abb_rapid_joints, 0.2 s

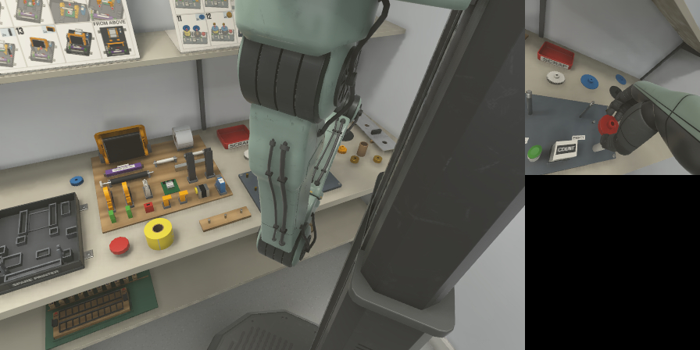R joints 94 3 125 13 -93 -18, 112 -463 139, -1 0 -100, 32 -95 0, 40, tips 20 27 149, 31 86 150, 8 85 149, -14 51 67. Torso joints 627. Base. Camera -23 360 747, 26 -70 -67, -91 -40 6
MoveAbsJ [94.1,3.3,124.9,13.3,-93.1,-18.1], vmax, fine, tool0;
g_MoveTo 39.8;
Set_thumb [19.7,26.6,148.7];
Set_index [31.2,85.8,150.0];
Set_middle [7.8,85.3,149.3];
Set_ring [-14.3,51.3,67.1];
Set_torso [626.8];
Set_base [0.0,0.0,0.0];

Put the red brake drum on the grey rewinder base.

MoveAbsJ [87.7,1.0,129.4,12.6,-95.1,-15.9], vmax, fine, tool0;
g_MoveTo 24.9;
Set_thumb [21.4,45.3,144.6];
Set_index [29.9,76.2,147.9];
Set_middle [7.7,77.6,146.7];
Set_ring [-14.3,51.4,67.1];
